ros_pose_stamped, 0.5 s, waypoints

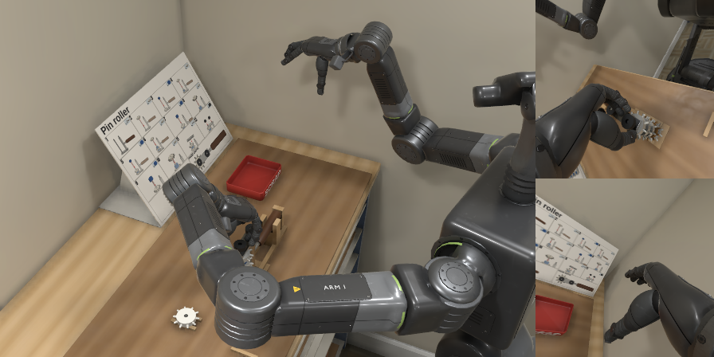R 598 -182 331, 38 -1 -92, 92 0 38, 96, tips 15 -12 123, 21 106 124, 4 106 125, -13 107 122, -28 104 102. L 456 230 160, 1 0 -100, 30 95 0, 33, tips 15 -23 125, 24 -71 126, 6 -71 125, -10 -40 66, -22 -39 59. Base. Camera -148 914 1100, 47 -61 -64, -78 -62 1
right_pose: {position: {x: 0.5979, y: -0.1819, z: 0.3309}, orientation: {x: 0.693, y: 0.694, z: 0.136, w: 0.141}}
right_gripper: {position: 0.0960}
right_thumb: {thumb_x: 0.0150, thumb_y: -0.0121, thumb_z: 0.1231}
right_index: {index_x: 0.0211, index_y: 0.1057, index_z: 0.1242}
right_middle: {middle_x: 0.0040, middle_y: 0.1063, middle_z: 0.1253}
right_ring: {ring_x: -0.0125, ring_y: 0.1067, ring_z: 0.1216}
right_little: {little_x: -0.0281, little_y: 0.1044, little_z: 0.1022}
left_pose: {position: {x: 0.4560, y: 0.2300, z: 0.1601}, orientation: {x: 0.153, y: 0.988, z: 0.001, w: 0.003}}
left_gripper: {position: 0.0334}
left_thumb: {thumb_x: 0.0151, thumb_y: -0.0226, thumb_z: 0.1247}
left_index: {index_x: 0.0238, index_y: -0.0710, index_z: 0.1255}
left_middle: {middle_x: 0.0060, middle_y: -0.0712, middle_z: 0.1254}
left_ring: {ring_x: -0.0098, ring_y: -0.0399, ring_z: 0.0656}
left_little: {little_x: -0.0215, little_y: -0.0393, little_z: 0.0592}
base: {forward: 0.0000, left: 0.0000, turn_left: 0.000}

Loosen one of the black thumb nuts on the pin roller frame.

right_pose: {position: {x: 0.5974, y: -0.1826, z: 0.3308}, orientation: {x: 0.693, y: 0.694, z: 0.135, w: 0.138}}
right_thumb: {thumb_x: 0.0149, thumb_y: -0.0120, thumb_z: 0.1231}
right_index: {index_x: 0.0211, index_y: 0.1056, index_z: 0.1243}
left_pose: {position: {x: 0.4559, y: 0.2291, z: 0.1591}, orientation: {x: 0.494, y: 0.869, z: 0.002, w: 0.001}}
left_gripper: {position: 0.0338}
left_thumb: {thumb_x: 0.0144, thumb_y: -0.0224, thumb_z: 0.1247}
left_index: {index_x: 0.0237, index_y: -0.0714, index_z: 0.1255}
left_middle: {middle_x: 0.0060, middle_y: -0.0716, middle_z: 0.1254}
left_ring: {ring_x: -0.0098, ring_y: -0.0399, ring_z: 0.0652}
left_little: {little_x: -0.0209, little_y: -0.0390, little_z: 0.0583}
base: {forward: -0.0001, left: 0.0000, turn_left: 0.000}
